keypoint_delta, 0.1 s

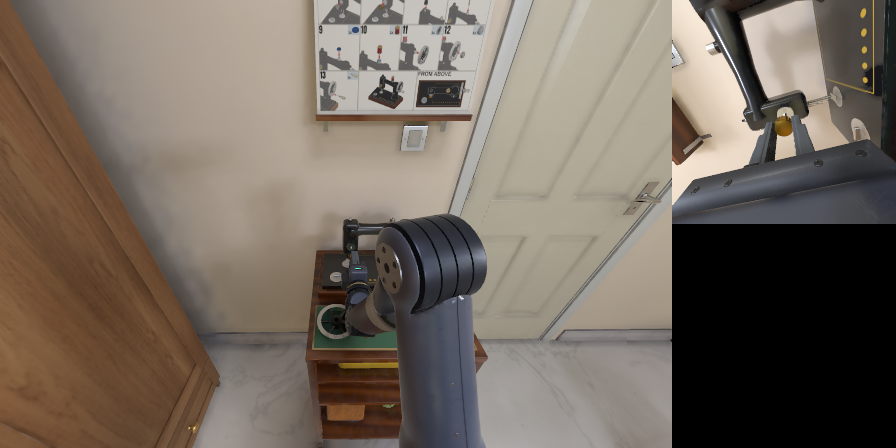R 59 479 555, -1 0 100, 0 100 0, 24. Base. Head 0 32. Camera 644, 0 53 85, 100 0 0

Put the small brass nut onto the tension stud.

R498501506501507499501491499
